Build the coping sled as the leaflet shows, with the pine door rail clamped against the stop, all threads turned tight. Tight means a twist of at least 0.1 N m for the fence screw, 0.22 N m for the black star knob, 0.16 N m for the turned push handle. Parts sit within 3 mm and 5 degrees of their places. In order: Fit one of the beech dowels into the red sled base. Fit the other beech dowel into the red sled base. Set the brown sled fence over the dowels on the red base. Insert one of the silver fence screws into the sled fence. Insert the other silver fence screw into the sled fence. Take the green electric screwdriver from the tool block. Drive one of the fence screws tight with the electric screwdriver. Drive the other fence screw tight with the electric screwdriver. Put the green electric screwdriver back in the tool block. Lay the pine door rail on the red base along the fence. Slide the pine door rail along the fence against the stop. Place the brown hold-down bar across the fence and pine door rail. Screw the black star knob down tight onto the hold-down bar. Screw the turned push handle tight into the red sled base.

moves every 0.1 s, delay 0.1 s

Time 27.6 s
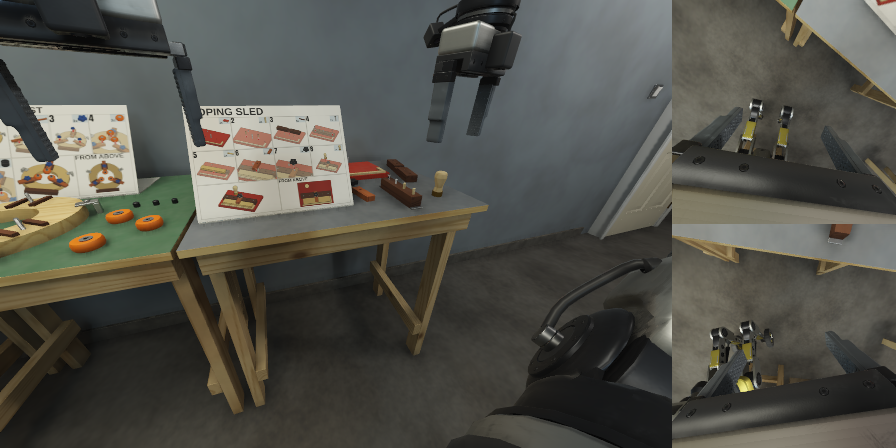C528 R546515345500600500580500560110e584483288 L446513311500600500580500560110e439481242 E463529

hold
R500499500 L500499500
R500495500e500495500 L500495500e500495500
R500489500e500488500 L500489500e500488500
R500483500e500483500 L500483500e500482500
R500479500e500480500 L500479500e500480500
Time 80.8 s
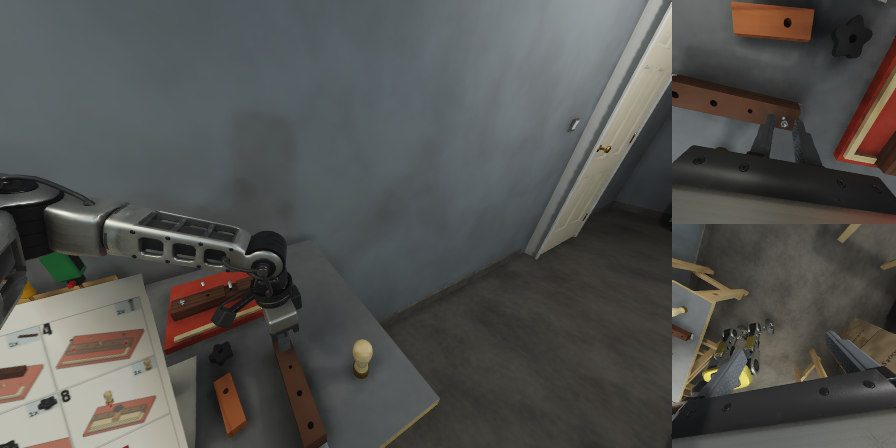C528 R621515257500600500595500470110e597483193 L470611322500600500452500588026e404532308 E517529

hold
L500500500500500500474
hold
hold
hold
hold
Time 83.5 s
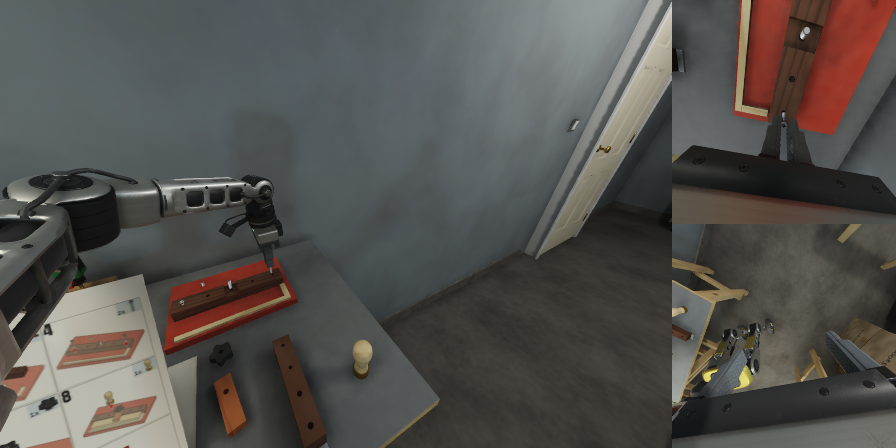C528 R621515257500600500595500470110e597484193 L452602374500600500452500588010e414533314 E517529

L501504499
L501506499500500499500
L500506500
L500505500
L500505500
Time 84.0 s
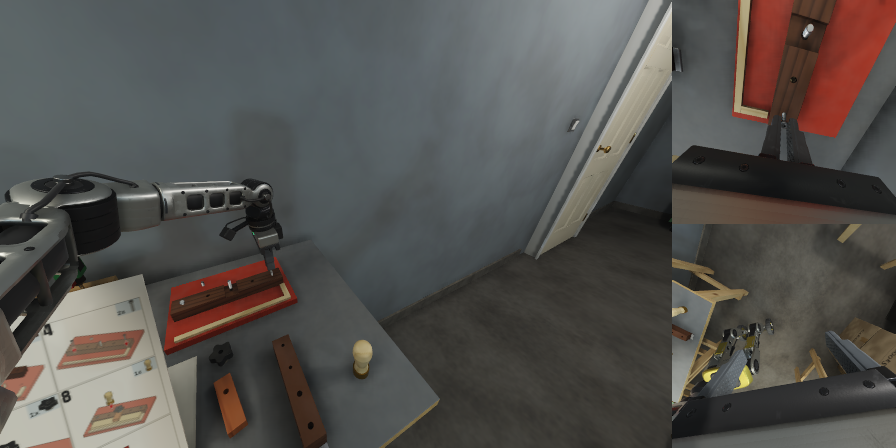C528 R621515257500600500595500470110e597483193 L452604374501600500452501588010e414534314 E517529

L500505500
L500505500
L500505500
L500506500
L500506500
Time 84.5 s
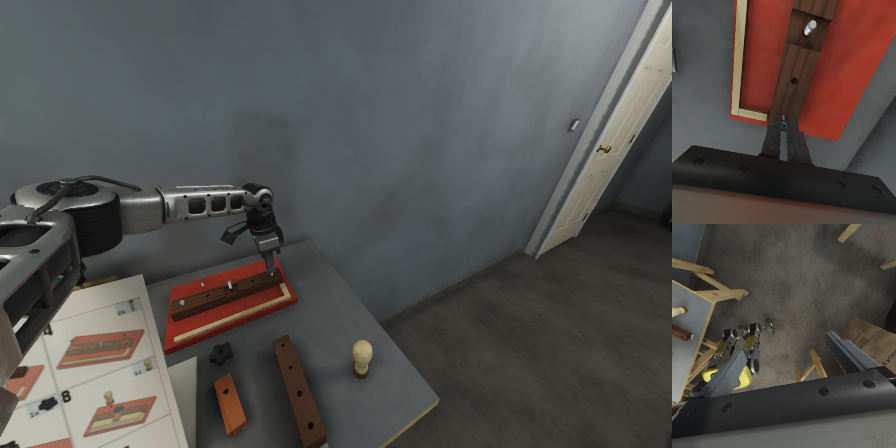C528 R621515257500600500595500470110e597484193 L452607374501600500452500588010e414535314 E517529

L500505500
L500505500
L501505500
L501505500
L500505500
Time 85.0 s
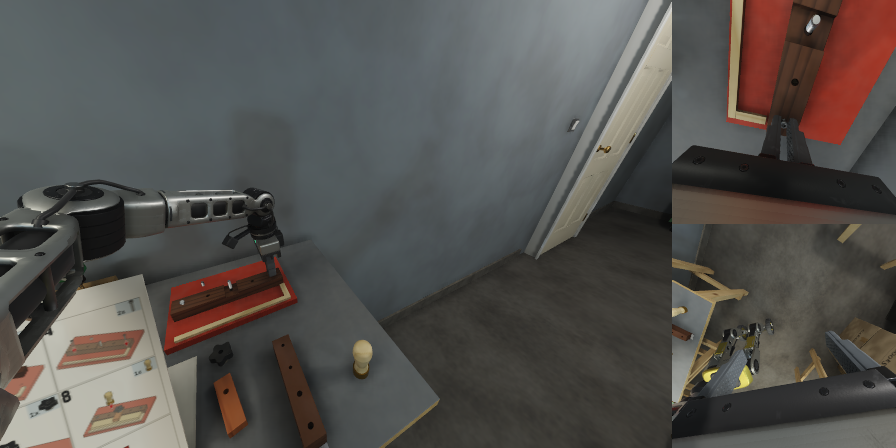C528 R621515257500600500595500470110e597484193 L453610374501600500452500588010e415536315 E517529

hold
hold
hold
L500502500500500500516
hold
hold
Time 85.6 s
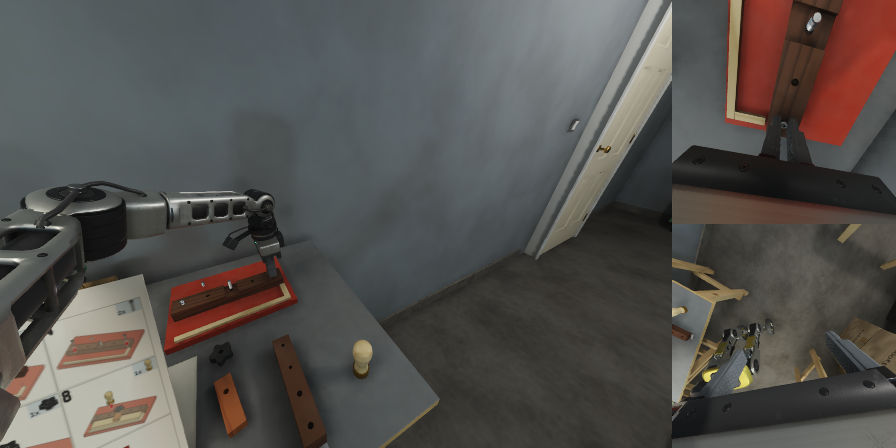C528 R621515257500600500595500470110e597484193 L453611374501600500452500588012e415537315 E517529

hold
L500494500
L500484500
L500475500500500501500
L500472500
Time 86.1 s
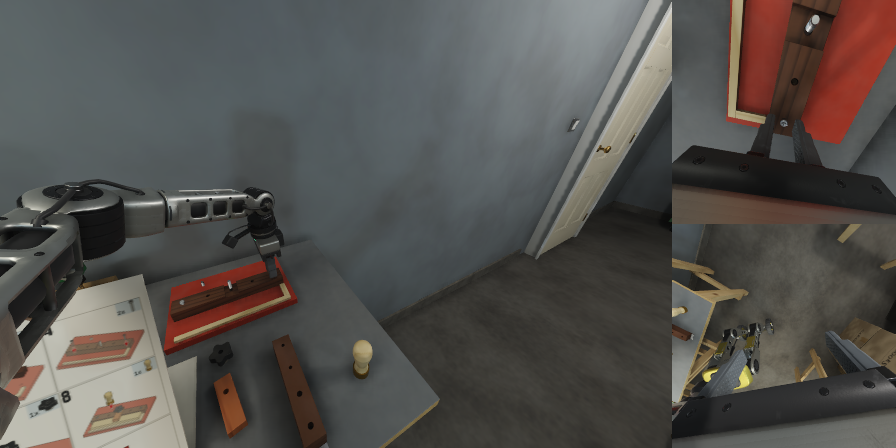C528 R621515257500600500595500470110e597483193 L452608374501600500452500588026e415536314 E517529

L500478500
L499489500
hold
L500500500
hold
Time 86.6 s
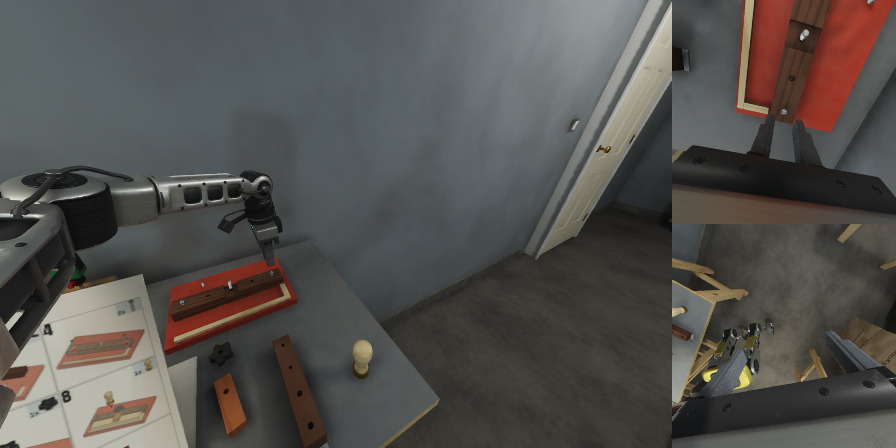C528 R621515257500600500595500470110e597483193 L452599374501600500452500588026e414532314 E517529

B500500497
B500500490
B500500479
B500500467
R501500499 L501500500 B500500456
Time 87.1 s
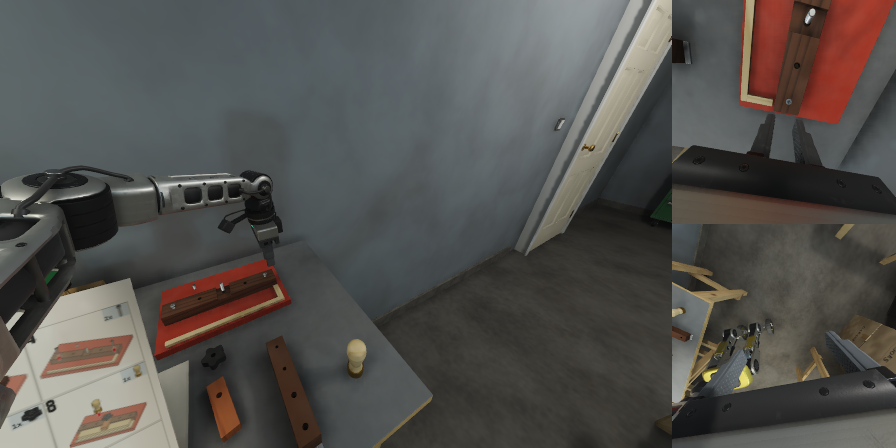C528 R621515257500600500595500470110e597483194 L452599374501600500452500588026e413532313 E517529

B500500447
R500500499 L501500500 B500500438
R500500499 L501500500 B500500432
B500500427
B500500423
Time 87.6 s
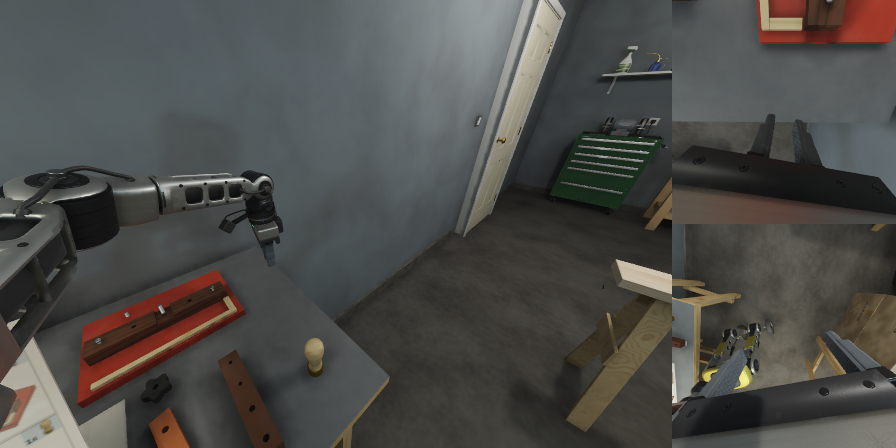C528 R621515256500600500595500470110e598484195 L453600374500600500452500588026e412532312 E517529

L501500500 B500500421
B500500421
B500500423
B500500426
L499500500 B500500431
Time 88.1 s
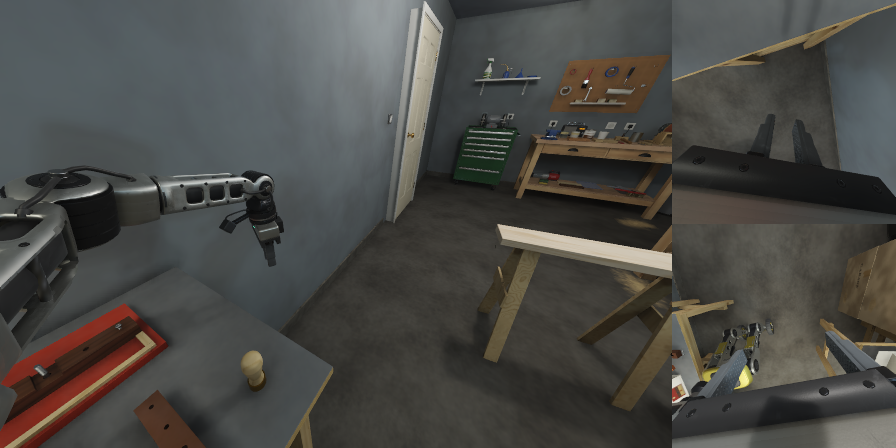C528 R621515256500600500595500470110e598484195 L453600374500600500452500588026e412532312 E517529

B500500438
B500500446
L499500500 B500500455
B500500465
B500500477
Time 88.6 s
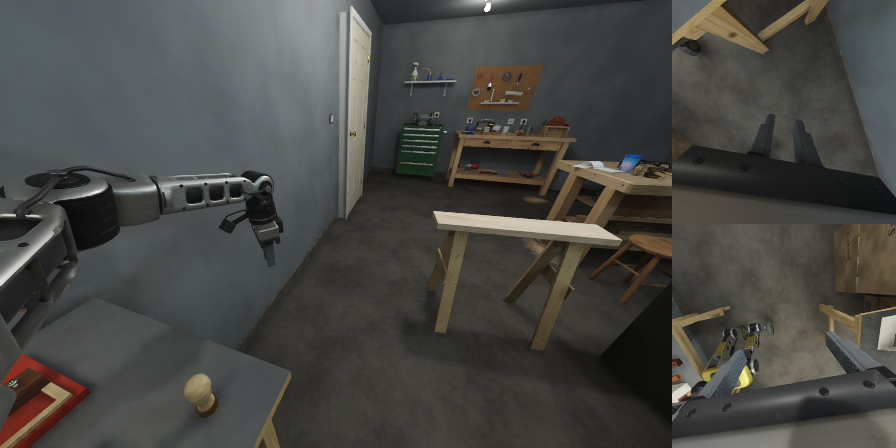C528 R621515256500600501595500470110e597484194 L453600374500600500452500588026e413532313 E517529

R499500501 L499500500 B500500488
R499500502 L498500500 B495500497
B483500500
L499499499500500500500 B467500500
B453500500
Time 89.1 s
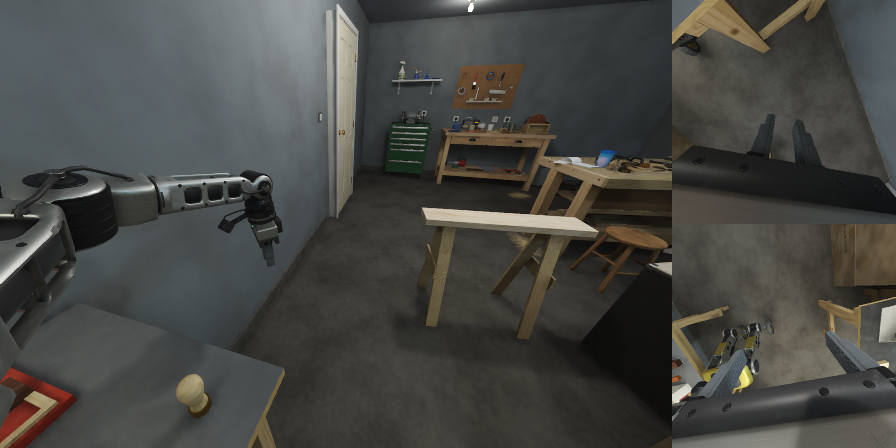C529 R621515257500600500595500470110e597483193 L452600374500600500452500588026e414532315 E517529

B446500500
B447500500
B455500500
B467500500
B483500500
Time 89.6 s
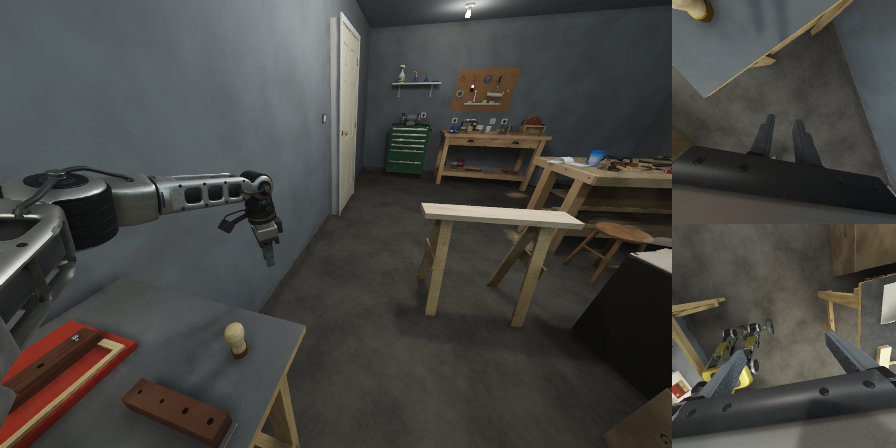C528 R621515257500600501595500470110e598484195 L452599374500600500452500588026e415532316 E517529

B497500504
B502500514
B502500528
L498500499 B500500542
R499499500 B500500553
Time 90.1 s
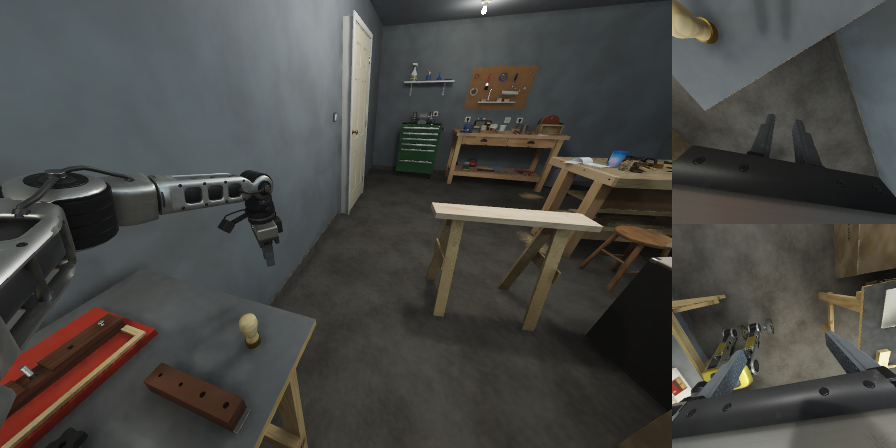C528 R621515257500600500595500470110e596484191 L452599374500600500452500588026e415532315 E517529

L499500500 B499500562
B499500569
L499500499 B500500574
R499499500 L499500499 B500500576
B500500575
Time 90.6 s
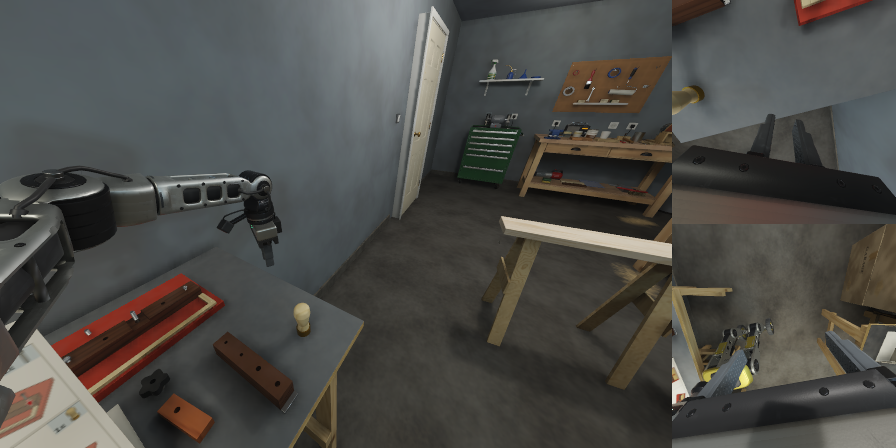C528 R621515257500600500595500470110e596483190 L452599374500600500452500588026e416532316 E517529

B500500572
R500500499 B500500566
B500500558
B500500548
R500500499 L501500500 B500500537
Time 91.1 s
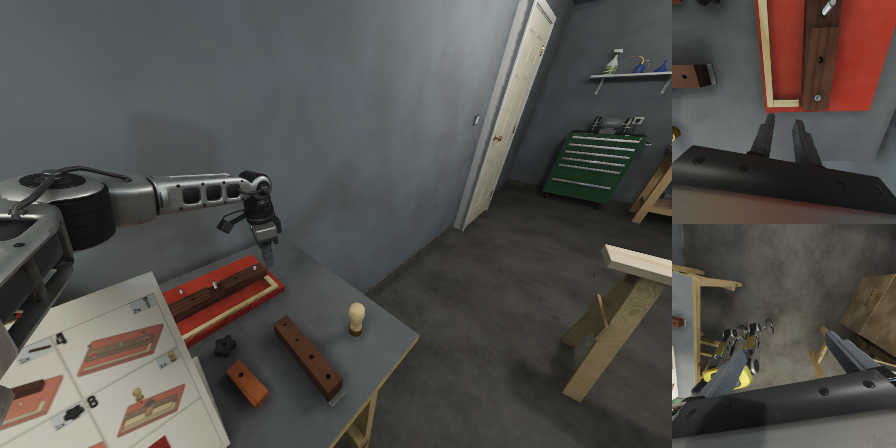C528 R621515257500600500595500470110e597483191 L452600374500600500452500588026e415532315 E517529

B500500524
R501500499 L502500500 B500500511
R501500498
hold
hold
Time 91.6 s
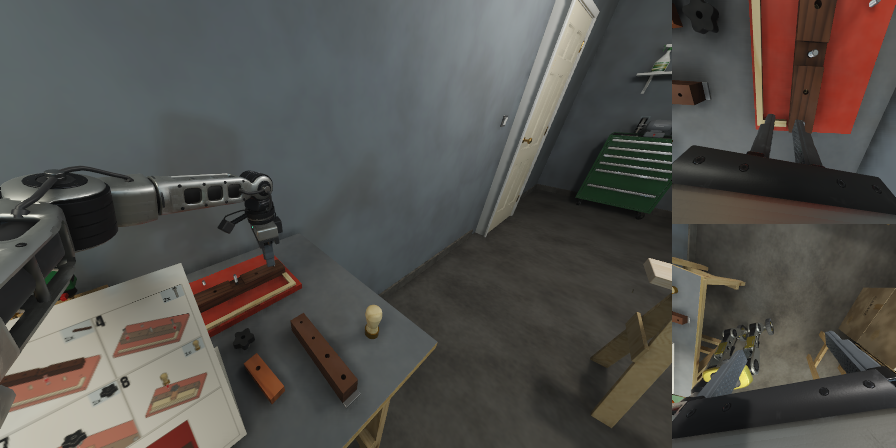C528 R621515256500600500595500470110e597483193 L452600374500600500452500588026e414532314 E517529

R500501501
hold
hold
hold
E502500
E517500
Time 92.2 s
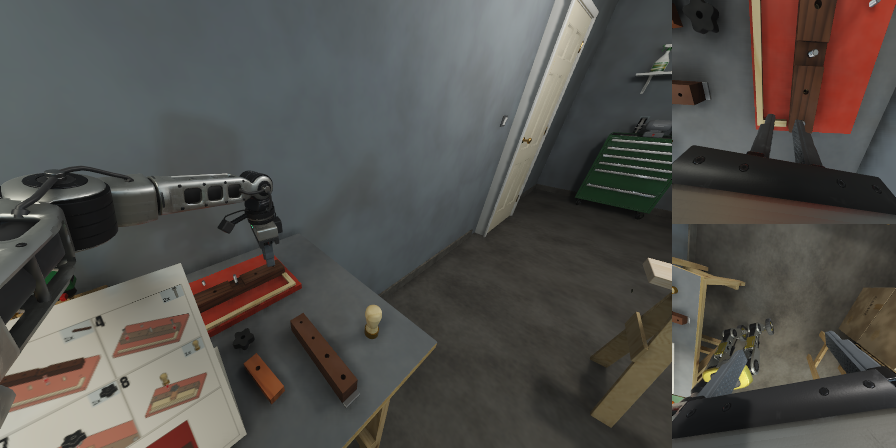C528 R621515257500600500595500470110e597484193 L452600374500600500452500588026e414532314 E517529

E546500
E578500
E602500
E608500
E593500
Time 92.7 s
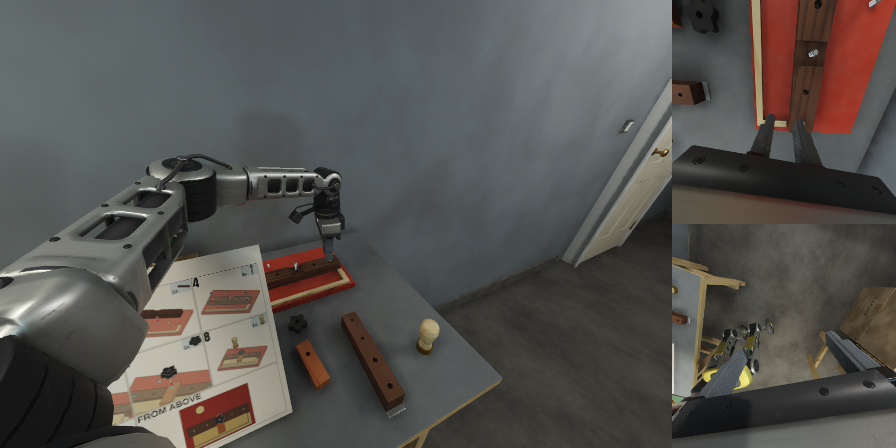C528 R624515215500600500580500441110e581484162 L502600380500600500483500599026e446532336 E536529

E561500
hold
hold
hold
hold
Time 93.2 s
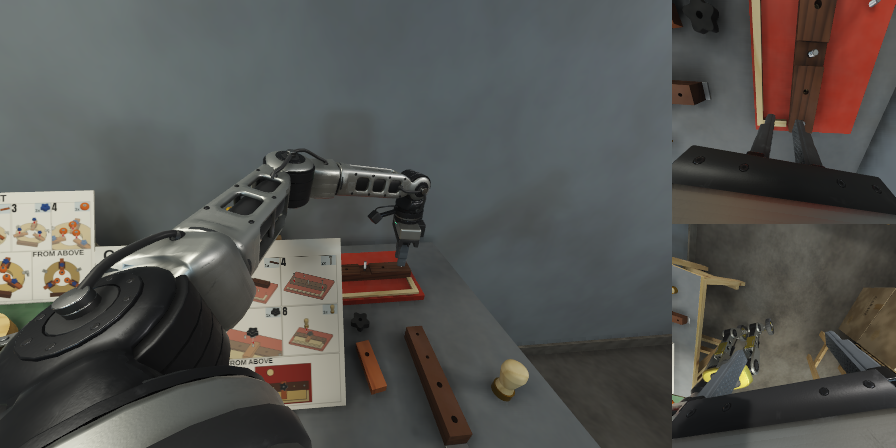C528 R616515182500600500562500421110e560484142 L543600373500600500510500600026e477532346 E552529

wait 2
L500487500
L500473500
L500458500
L499450500
L495446502500502500500
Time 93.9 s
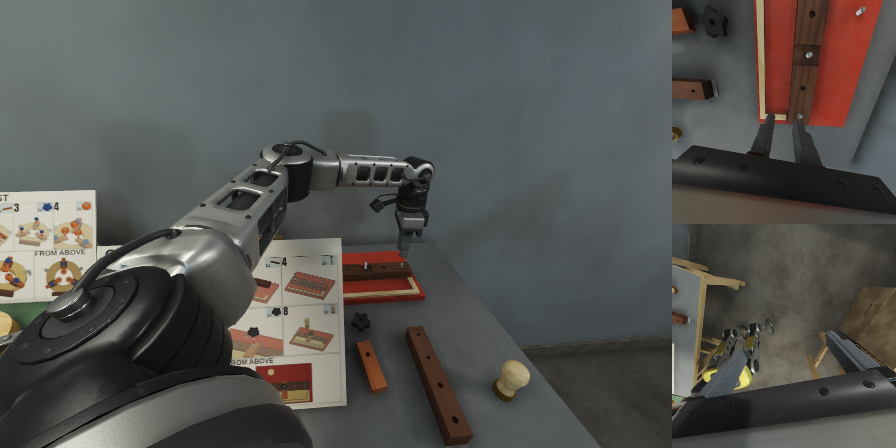C528 R616515181500600500562500421110e560484142 L543589373500600500510500599026e477528346 E552529

L489447503500504500503
L480451507500507500500
L472457510500511501503
L463466512500515501500
L457476514500517500504
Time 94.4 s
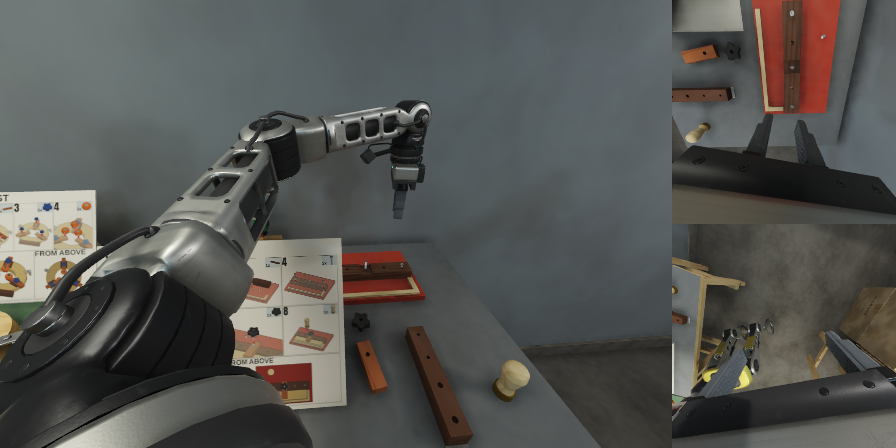C528 R616515181500600500562500421110e560484142 L535562376500600500521500598032e471519344 E552529

L453486515500518500500e467498499
L453493515500518501504
L453497515500518501500
L453500516500518500503
L453500516500518500500
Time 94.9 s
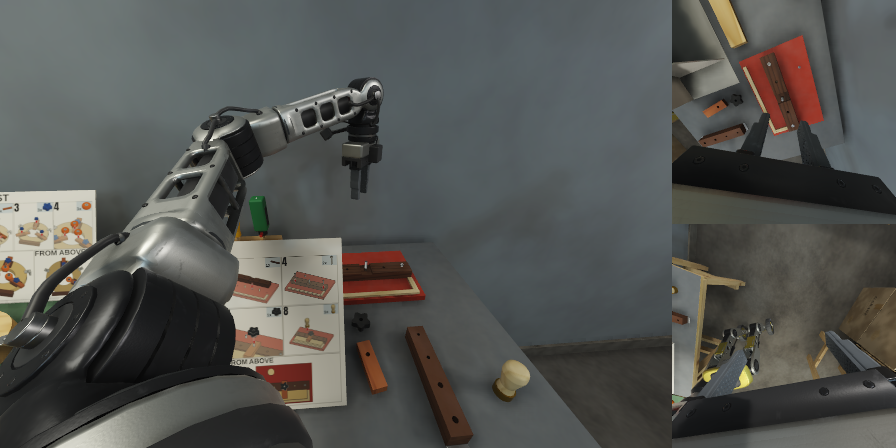C528 R616515181500600500562500421110e560484142 L511554384500600500551500586040e454519344 E552529

L453500515500518501504
L454500515500519501500
L454500515500519501503
L453500515500518500500
L453500515500518500504
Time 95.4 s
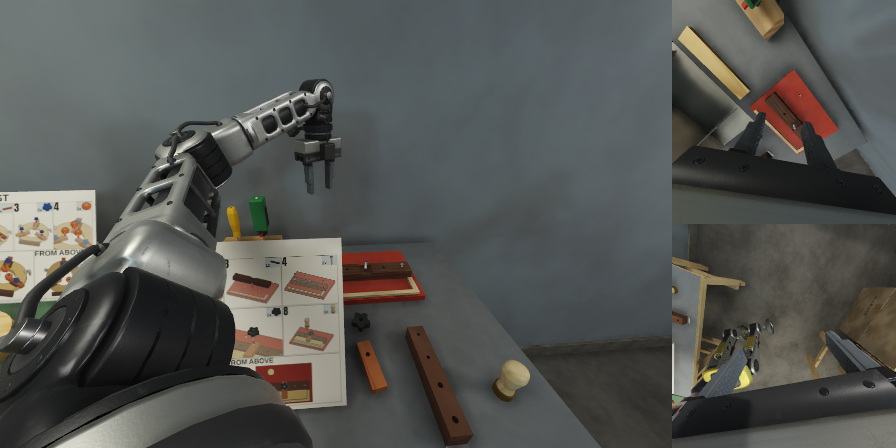C528 R616515181500600500562500421110e560484142 L486554393500600500577500563050e441524342 E552529

L453500516500518501500
L453500516500518501503
L454500515500518500500
L453501515500519500504
L453500515501519501500
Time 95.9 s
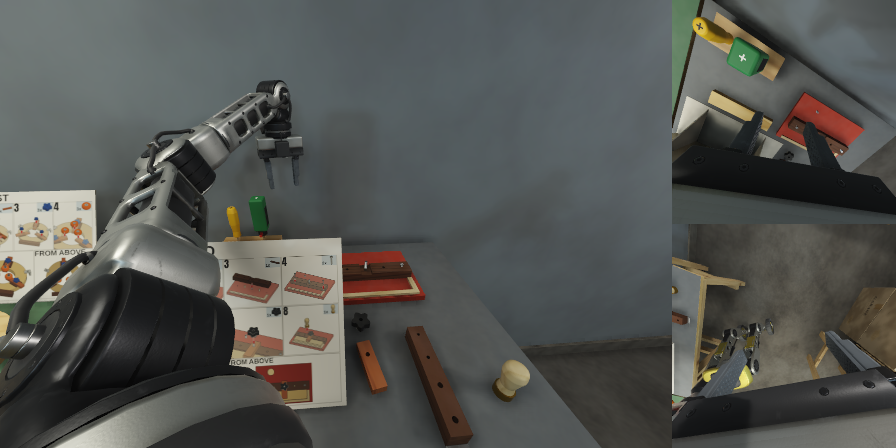C528 R616515181500600500562500421110e560484142 L460555401501600499594500535057e434527340 E552529

L456501515501518501500
L467509512500513501500
L479516508500508501500
L490513504501504501500
hold
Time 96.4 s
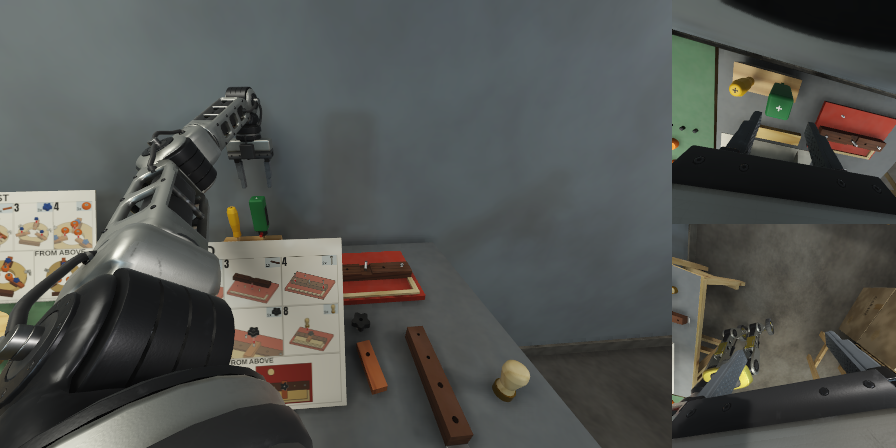C528 R616515181500600500562500421110e560484142 L440558408500600499600500508061e435526340 E552529

hold
L501500500500500500500
L500502500
L498510501
L497519502
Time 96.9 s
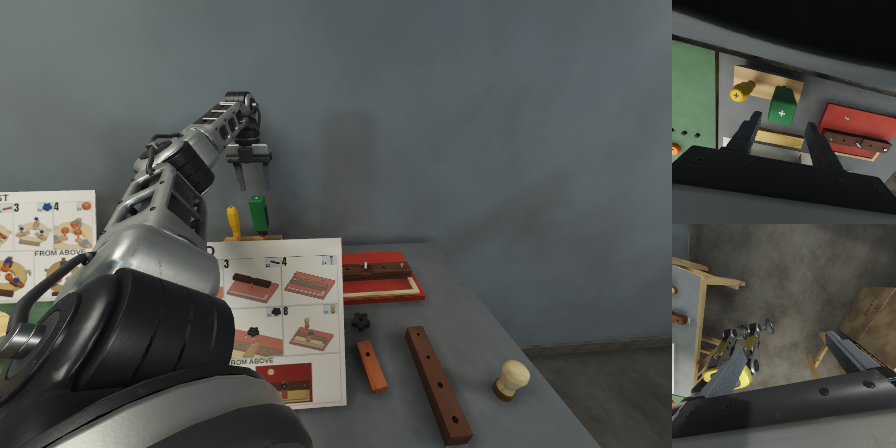C528 R616515181500600500562500421110e560484142 L440560408500600500600500507061e434527340 E552529

L498527502
L500530501
L500531500
L500530499
L499529499
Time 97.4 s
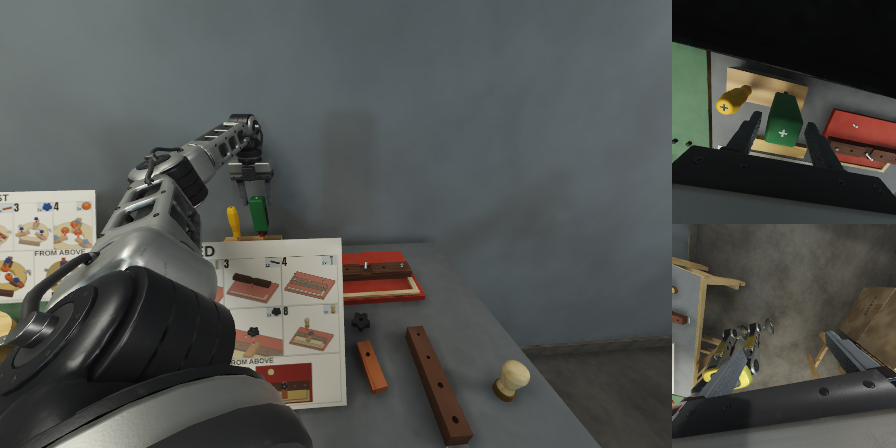C528 R616515181500600500562500421110e560484142 L439574409500600500600500507061e430533338 E552529

L500525500
L500515500
hold
L500500500
L500500500500500500460
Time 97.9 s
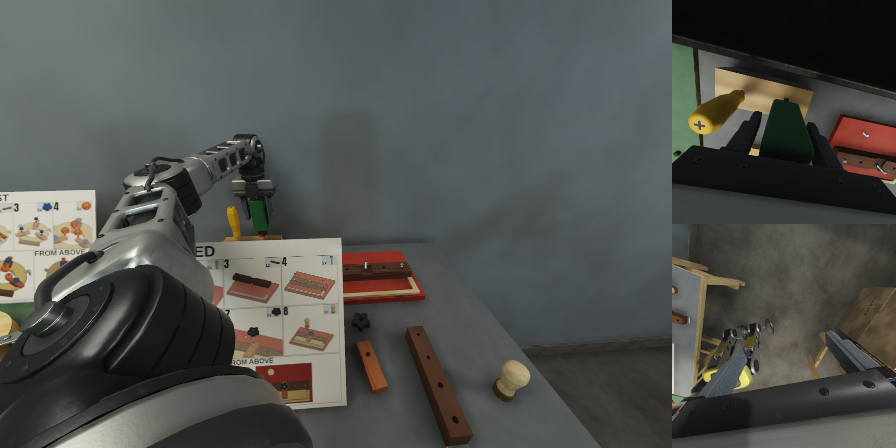C528 R616515181500600500562500421110e560484142 L439584408500600500600500507061e428536337 E552529

L500500500500500500460
L500500500500500500460
L500500500500500500490
L500500500500500500490
L500500500500500500490
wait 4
L500489500
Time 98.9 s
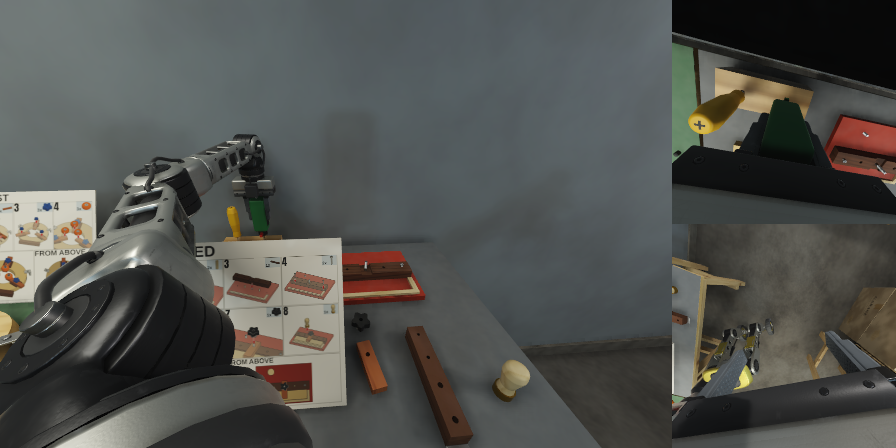C528 R616515181500600500562500421110e560484142 L439584408500600500600500507042e428536337 E552529

L500478500
L501472500
L501469500
L502463499
L507460496
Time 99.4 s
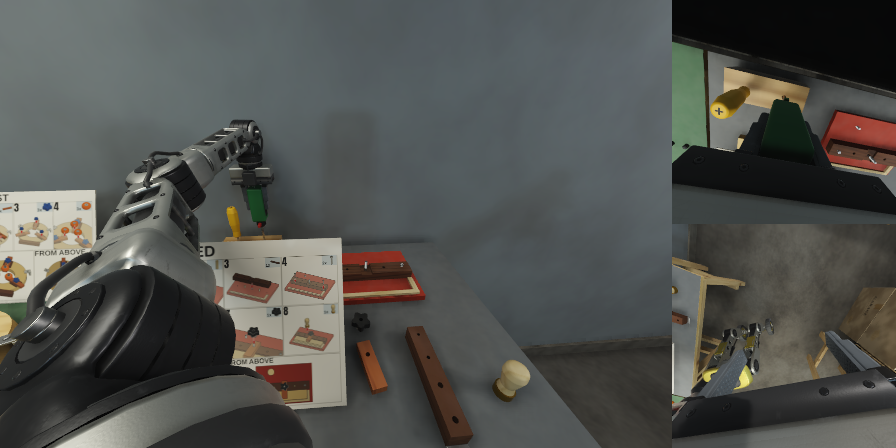C528 R616515181500600500562500421110e560484142 L439573408500600500600500507042e430533338 E552529

L523469488
L540482479
L547493474499500500500
L549498472
L550500472
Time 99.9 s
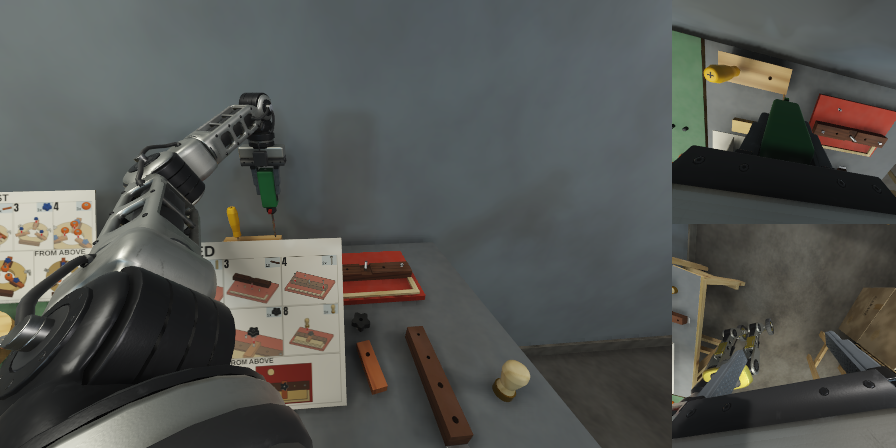C528 R616515181500600500562500421110e560484142 L453560401499600500600501507042e430532338 E552529

L551500472
L551499472
L551500472
L549505472e510493504
L545512474
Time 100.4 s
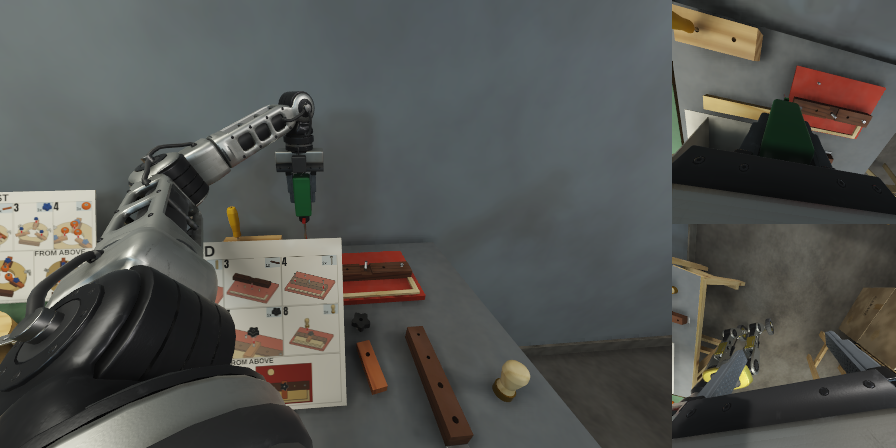C528 R616515181500600500562500421110e560484142 L480560386500600500600500507042e432532339 E552529

L531521483499500499500
L516527491
L505519497
hold
L501499499
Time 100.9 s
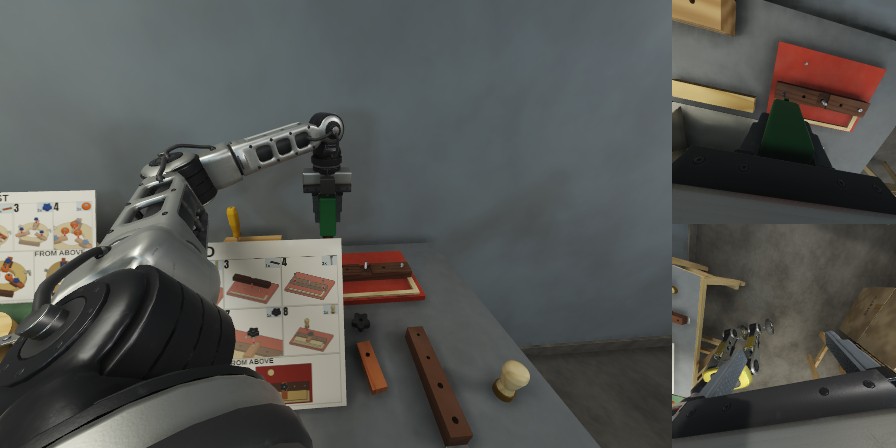C528 R616515181500600500561500421110e560484142 L493570378500600499600500507042e434532340 E552529

hold
L500500500
L500502500
L500504500
L500505500
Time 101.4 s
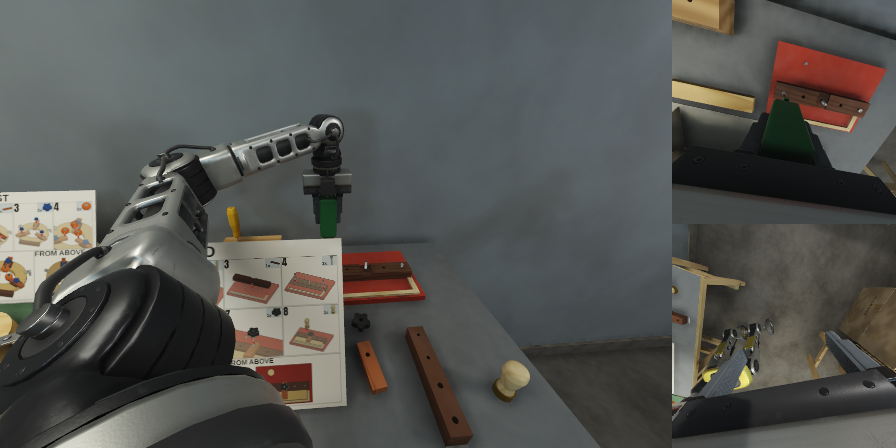C528 R616515181500600500562500421110e560484142 L493571378500600499600500507042e434532340 E552529

L499505500
L500505499
L500505500
L500506500
hold
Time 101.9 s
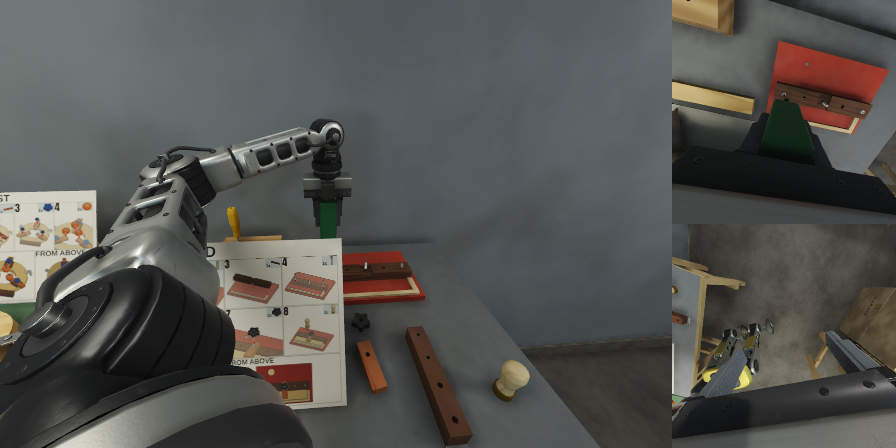C528 R616515181500600500562500421110e560484142 L493573378500600500600500507042e434532340 E552529

hold
hold
L500506500
hold
L500506500
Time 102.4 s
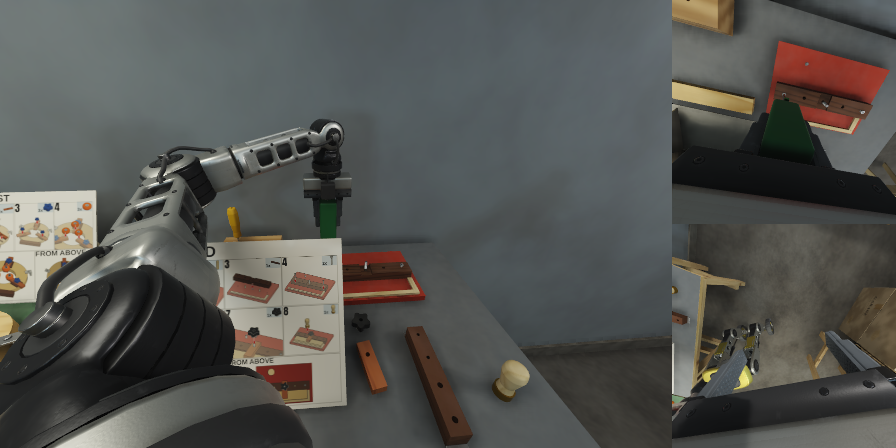C528 R616515181500600500562500421110e560484142 L493573378500600500600500507042e434532340 E552529

hold
hold
L500506500
hold
hold
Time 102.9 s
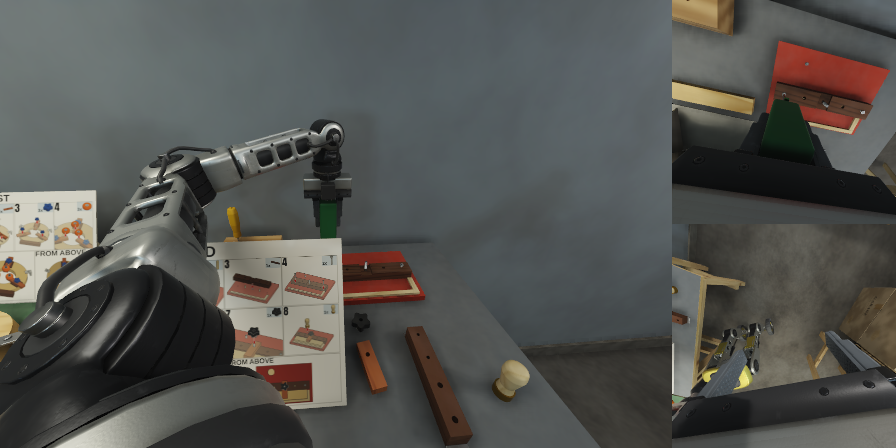C528 R616515181500600500562500421110e560484142 L493573378500600500600500507042e434532340 E552529

hold
hold
hold
L500506500
hold
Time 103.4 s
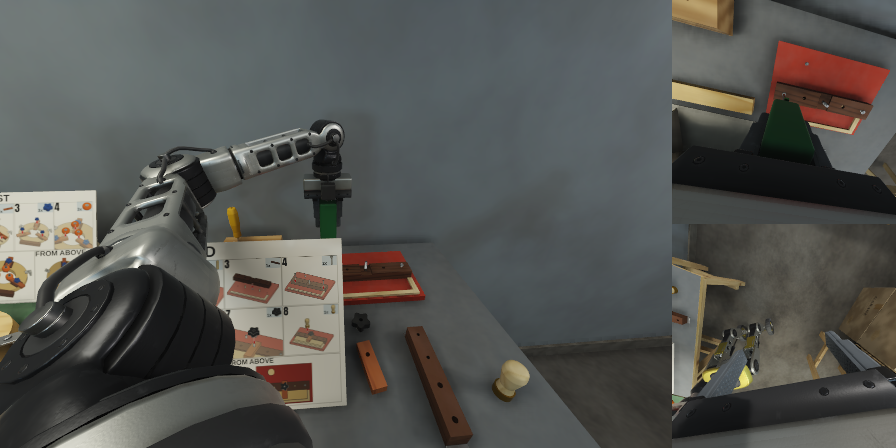C528 R616515181500600500562500421110e560484142 L493573378500600500600500507042e434532340 E552529

hold
hold
hold
hold
hold
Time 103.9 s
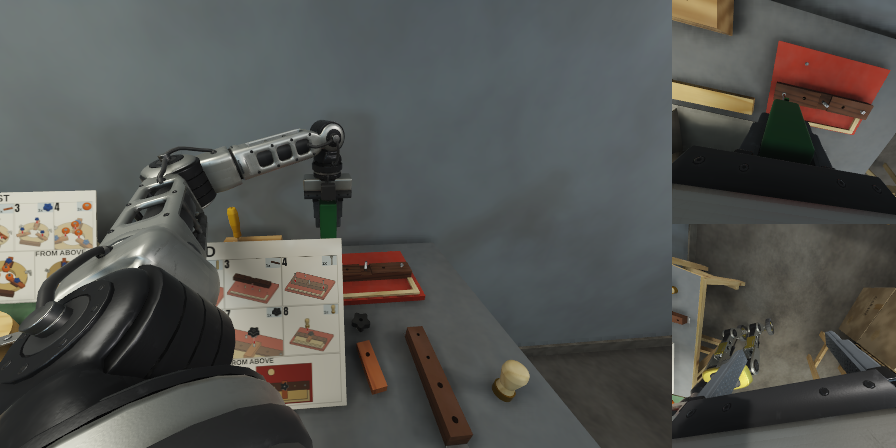C528 R616515181500600500562500421110e560484142 L493573378500600500600500507042e434532340 E552529

hold
hold
L500505500
hold
hold
